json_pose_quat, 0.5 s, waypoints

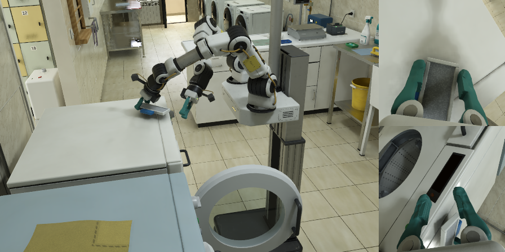R 416 255 1196, 54 49 -69, 24 70 68, 34. L 577 145 1213, 44 -43 -79, -69 -72 0, 48. Camera 571 1564 1798, -12 -89 -45, -99 16 -5
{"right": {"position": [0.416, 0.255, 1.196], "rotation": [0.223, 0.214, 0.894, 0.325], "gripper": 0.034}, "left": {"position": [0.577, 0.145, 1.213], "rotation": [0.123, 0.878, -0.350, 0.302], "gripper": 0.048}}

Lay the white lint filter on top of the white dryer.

{"right": {"position": [0.425, 0.318, 1.170], "rotation": [0.207, 0.272, 0.848, 0.406]}, "left": {"position": [0.641, 0.134, 1.215], "rotation": [0.100, 0.902, -0.283, 0.311], "gripper": 0.038}}
